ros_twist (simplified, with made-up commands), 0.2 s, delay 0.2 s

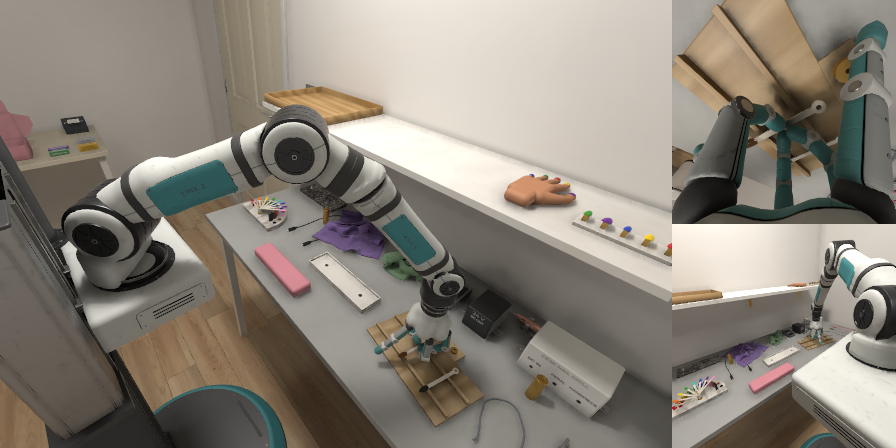R 530 -409 38, 0 0 -100, -27 -96 0, 6, tips 0 -11 133, 104 -34 137, 7 8 133, -7 9 133, -107 -35 135. Base. Camera 17 -599 745, 58 59 -57, 73 -68 4

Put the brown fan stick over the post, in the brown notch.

twist: {linear: {x: 0.000, y: 0.000, z: 0.000}, angular: {x: 0.00, y: 0.00, z: 0.00}}
gripper: {position: 0.000}
thumb: {thumb_x: 0.000, thumb_y: 0.000, thumb_z: 0.000}
index: {index_x: 0.000, index_y: 0.000, index_z: 0.000}
middle: {middle_x: 0.000, middle_y: 0.000, middle_z: 0.000}
ring: {ring_x: 0.000, ring_y: 0.000, ring_z: 0.000}
little: {little_x: 0.000, little_y: 0.000, little_z: 0.000}
cmd_vel: {linear: {x: 0.000, y: 0.000}, angular: {z: 0.00}}
